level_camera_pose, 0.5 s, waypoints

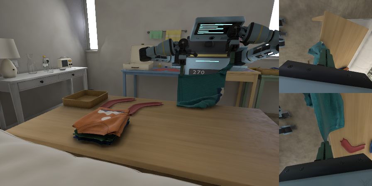R 297 173 1110, -8 96 -26, -29 -27 -92, 2. L 589 82 1022, -12 91 -39, -27 -40 -87, 2. Base. Camera 354, 0 27 96, 100 0 0
R574543528492596474471473408002 L647520505488591461473460413002 B500500500

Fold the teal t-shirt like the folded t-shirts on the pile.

R574540528492596474471473408003 L647518505488592462473460412002
